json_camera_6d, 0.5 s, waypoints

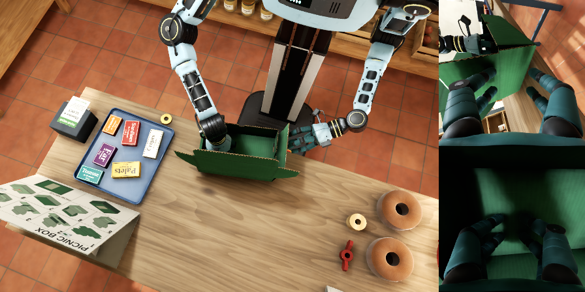R 9 21 1144, 12 36 92, 98 10 -17, 24, tips 19 -20 131, 19 20 131, -19 20 131, -19 -20 131. L 253 -9 1096, -89 33 32, 41 26 88, 50, tips 18 34 131, 19 -32 131, -19 -34 131, -19 34 131. Base. Camera 1960, -3 -34 -94
{"right": {"position": [0.009, 0.021, 1.144], "rotation": [0.149, -0.928, 0.341, 0.981, 0.095, -0.169], "gripper": 0.024, "thumb": [0.019, -0.020, 0.131], "index": [0.019, 0.020, 0.131], "middle": [-0.019, 0.020, 0.131], "ring": [-0.019, -0.020, 0.131]}, "left": {"position": [0.253, -0.009, 1.096], "rotation": [-0.203, -0.910, 0.361, 0.411, 0.255, 0.875], "gripper": 0.050, "thumb": [0.018, 0.034, 0.131], "index": [0.019, -0.032, 0.131], "middle": [-0.019, -0.034, 0.131], "ring": [-0.019, 0.034, 0.131]}, "base": [0.000, 0.000, 0.000]}

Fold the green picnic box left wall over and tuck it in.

{"right": {"position": [0.010, 0.024, 1.154], "rotation": [0.148, -0.930, 0.337, 0.979, 0.089, -0.184], "gripper": 0.029, "thumb": [0.019, -0.025, 0.133], "index": [0.019, 0.020, 0.131], "middle": [-0.019, 0.020, 0.132], "ring": [-0.019, -0.023, 0.133]}, "left": {"position": [0.232, -0.006, 1.085], "rotation": [-0.058, -0.932, 0.356, 0.456, 0.293, 0.840], "gripper": 0.054, "thumb": [0.018, 0.034, 0.131], "index": [0.019, -0.036, 0.131], "middle": [-0.019, -0.034, 0.131], "ring": [-0.019, 0.034, 0.131]}, "base": [0.000, 0.000, 0.000]}
